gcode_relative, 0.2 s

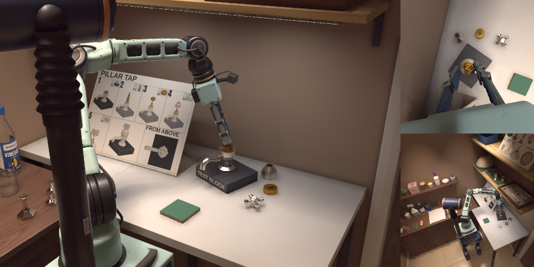R -28 -534 153, -30 -17 -94, -48 87 0, 40. Base. Camera -587 586 689, 46 -80 -39, -86 -50 0

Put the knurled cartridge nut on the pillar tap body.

G91 G1 X-1.0 Y-0.3 Z27.2 A0.0 B0.0 C0.0 S58.8
